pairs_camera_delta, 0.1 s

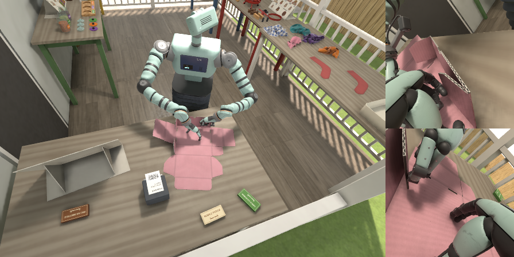R 4 46 1262, -6 62 78, 86 43 -27, 81, tips 13 -11 103, 17 90 104, 4 89 105. L 96 -17 1305, -8 59 81, 100 3 8, 29, tips 13 -11 91, 13 -68 91, 5 -36 62. Base. Camera 1839, 7 -61 -79

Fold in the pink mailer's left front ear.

R: position x=-2 y=+5 z=+8 rotation rx=+1.4 ry=-1.2 rz=+1.0 thumb thumb_x=+0 thumb_y=+0 thumb_z=+0 index index_x=+0 index_y=+0 index_z=+0 middle middle_x=-1 middle_y=+3 middle_z=+1 | L: position x=+3 y=+2 z=+0 grip=-1 thumb thumb_x=+0 thumb_y=+0 thumb_z=+0 index index_x=+0 index_y=+0 index_z=+0 middle middle_x=+0 middle_y=-1 middle_z=+1 | base forward=+0 left=+0 turn_left=+0.0
